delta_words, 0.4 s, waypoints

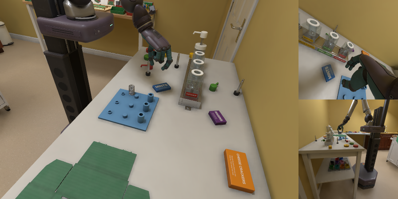R 56 292 584, 0 100 0, 88 0 -48, 37, tips 15 21 124, 24 73 125, 6 73 125, -10 41 65, -21 39 59. Base. Camera 1289, 4 63 78, 100 -7 0

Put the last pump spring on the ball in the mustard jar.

R left 101 down 45 near 31 tipaway 0 open 1t500500500i500500500m500500500r500500500l500500500 B500500500
